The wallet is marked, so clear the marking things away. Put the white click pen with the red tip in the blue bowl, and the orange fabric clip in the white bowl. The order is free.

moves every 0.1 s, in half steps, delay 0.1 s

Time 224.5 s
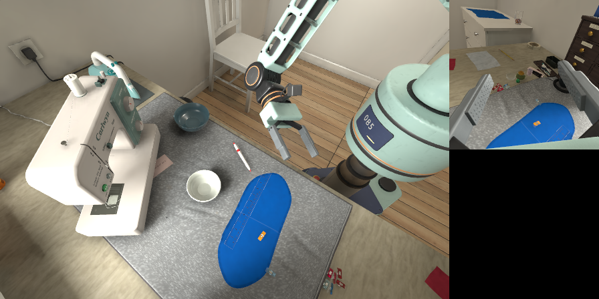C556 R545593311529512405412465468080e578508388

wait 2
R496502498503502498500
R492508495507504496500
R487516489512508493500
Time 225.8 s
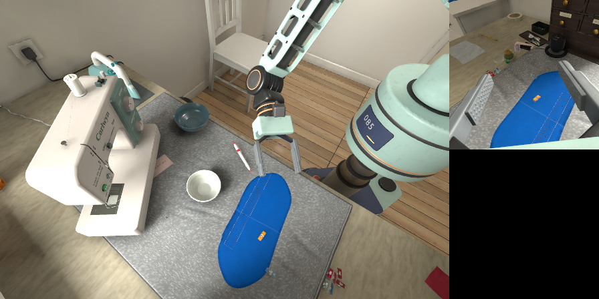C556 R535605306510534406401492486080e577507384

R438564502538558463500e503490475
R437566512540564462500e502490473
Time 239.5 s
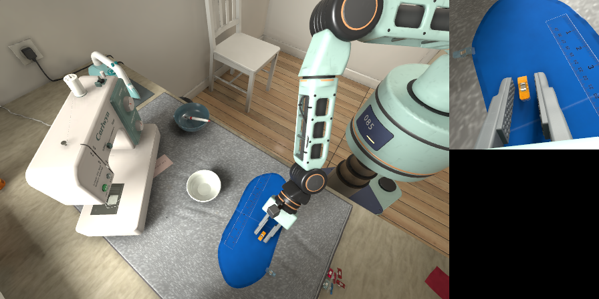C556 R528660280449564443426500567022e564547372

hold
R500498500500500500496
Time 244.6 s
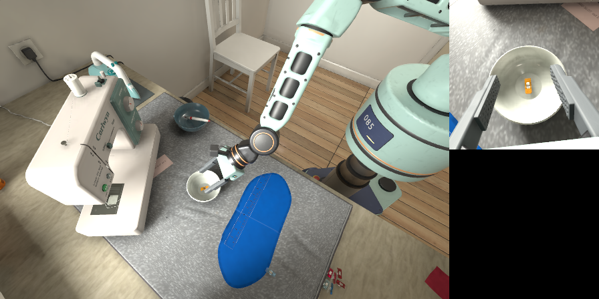C556 R487642320429567478471500596064e568527377

R547444512500500507500
R527470507
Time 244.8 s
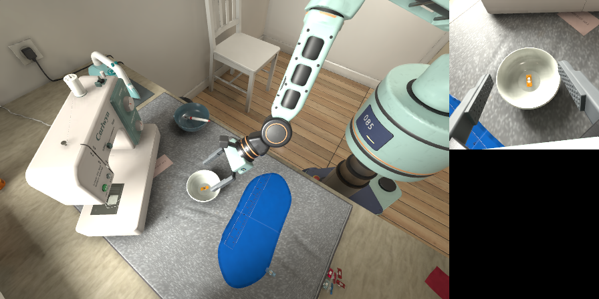C556 R493635321427565478471500596080e571521381

R511488503
R500496504
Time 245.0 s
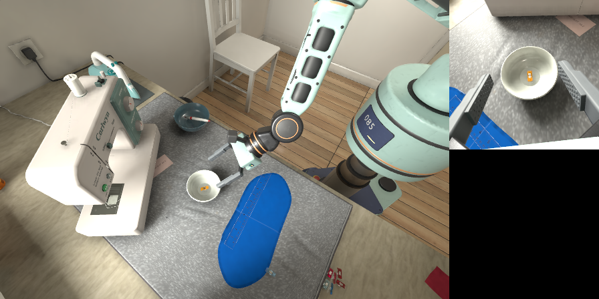C556 R496631321426564478471500596080e572518383

hold
hold
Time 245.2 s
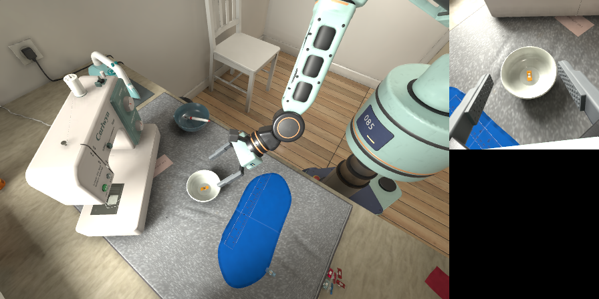C556 R496631322426563478471500596080e572517383

R500500500
R502500499
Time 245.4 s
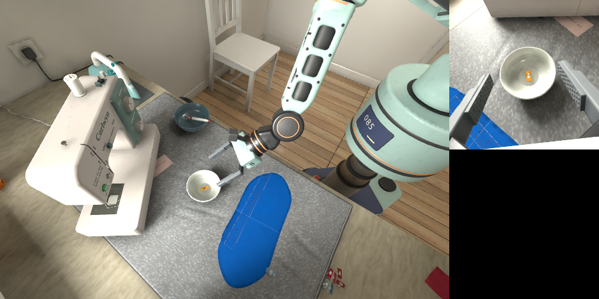C556 R496631322426563478471500596080e572517383

hold
hold
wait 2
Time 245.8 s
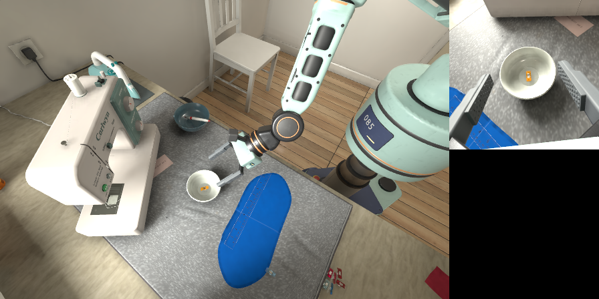C556 R496631322426564478471500596080e572517383

R501500502
hold
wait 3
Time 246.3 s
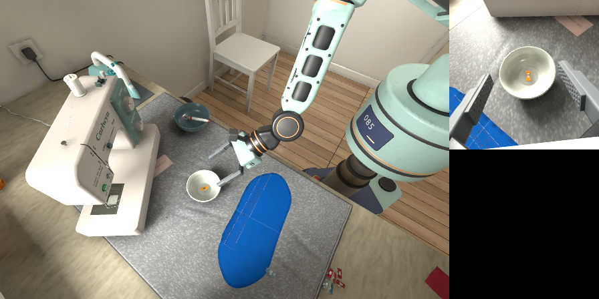C556 R496631322426564478471500596080e572517383

hold
hold
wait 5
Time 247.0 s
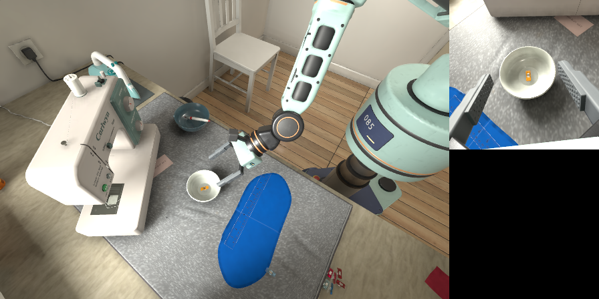C556 R496631322426564478471500596080e572517383

R502498499
hold
R500500500
R501498497
hold
hold
R500500500
hold
R499500503
done
